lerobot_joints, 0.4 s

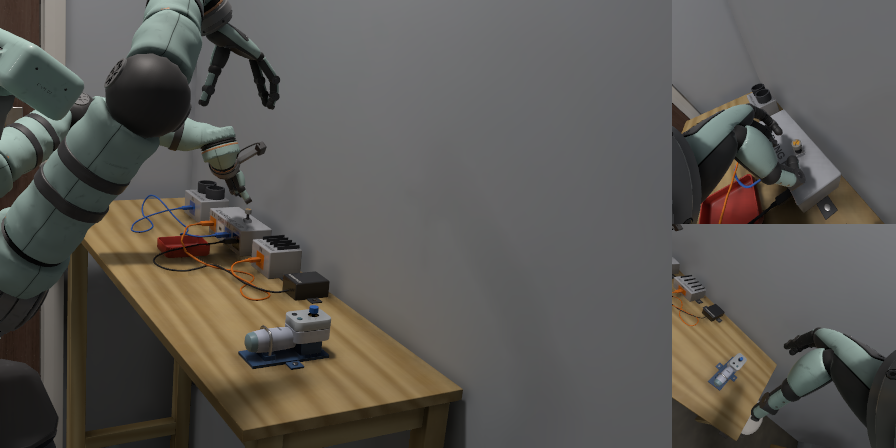R joints 162 61 -90 86 -110 119 -161, 456 -100 428, 0 0 -100, 100 0 0, 81, tips 13 -10 103, 18 89 104, 3 90 105. L joints 120 67 -117 66 -126 74 -75, 726 452 116, 49 -5 -87, -9 -100 0, 23, tips 14 -15 90, 13 -64 91, 5 -37 62. Torso joints 142. Base. Camera -43 -1273 614, 49 83 -27, 87 -48 9
{"right_j1.pos": 162.3, "right_j2.pos": 61.0, "right_j3.pos": -90.1, "right_j4.pos": 86.1, "right_j5.pos": -110.0, "right_j6.pos": 118.9, "right_j7.pos": -161.4, "right_grip.pos": 100, "right_thumb_x.pos": 12.6, "right_thumb_y.pos": -10.3, "right_thumb_z.pos": 103.3, "right_index_x.pos": 17.8, "right_index_y.pos": 89.0, "right_index_z.pos": 104.3, "right_middle_x.pos": 3.4, "right_middle_y.pos": 89.6, "right_middle_z.pos": 105.3, "left_j1.pos": 120.4, "left_j2.pos": 67.2, "left_j3.pos": -116.7, "left_j4.pos": 66.2, "left_j5.pos": -126.5, "left_j6.pos": 74.3, "left_j7.pos": -74.7, "left_grip.pos": 28, "left_thumb_x.pos": 13.7, "left_thumb_y.pos": -14.8, "left_thumb_z.pos": 90.5, "left_index_x.pos": 13.4, "left_index_y.pos": -63.9, "left_index_z.pos": 91.2, "left_middle_x.pos": 5.5, "left_middle_y.pos": -36.7, "left_middle_z.pos": 62.4, "t1.pos": 142.5, "forward.pos": 0.0, "left.pos": 0.0, "turn_left.pos": 0.0}

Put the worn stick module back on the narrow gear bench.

{"right_j1.pos": 162.3, "right_j2.pos": 61.0, "right_j3.pos": -90.1, "right_j4.pos": 86.1, "right_j5.pos": -109.9, "right_j6.pos": 118.9, "right_j7.pos": -161.4, "right_grip.pos": 100, "right_thumb_x.pos": 12.6, "right_thumb_y.pos": -10.3, "right_thumb_z.pos": 103.3, "right_index_x.pos": 17.8, "right_index_y.pos": 89.0, "right_index_z.pos": 104.3, "right_middle_x.pos": 3.4, "right_middle_y.pos": 89.6, "right_middle_z.pos": 105.3, "left_j1.pos": 119.8, "left_j2.pos": 66.7, "left_j3.pos": -116.6, "left_j4.pos": 66.2, "left_j5.pos": -126.8, "left_j6.pos": 74.0, "left_j7.pos": -73.6, "left_grip.pos": 28, "left_thumb_x.pos": 13.7, "left_thumb_y.pos": -14.9, "left_thumb_z.pos": 90.5, "left_index_x.pos": 13.4, "left_index_y.pos": -63.8, "left_index_z.pos": 91.2, "left_middle_x.pos": 5.5, "left_middle_y.pos": -36.9, "left_middle_z.pos": 61.9, "t1.pos": 142.5, "forward.pos": 0.2, "left.pos": 0.0, "turn_left.pos": 0.0}
